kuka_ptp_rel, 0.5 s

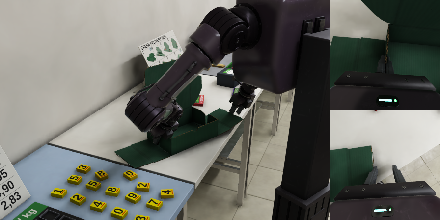R joints 2 55 -36 102 -31 -44 85, 445 -291 34, 42 -2 -91, -4 -100 0, 44. L joints 20 44 -65 99 -11 -50 82, 470 146 26, 53 -7 -85, -3 -100 6, 2. Torso joints 915. Base. Camera -627 982 783, 71 -57 -41, -62 -78 0

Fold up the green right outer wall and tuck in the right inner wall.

R: PTP_REL {A1 -2.45, A2 1.76, A3 4.78, A4 1.78, A5 -3.40, A6 14.13, A7 7.89}
R: GRIP(59.6)
L: PTP_REL {A1 0.10, A2 -0.16, A3 -0.29, A4 -0.03, A5 0.45, A6 -0.54, A7 -0.32}
L: GRIP(0.3)
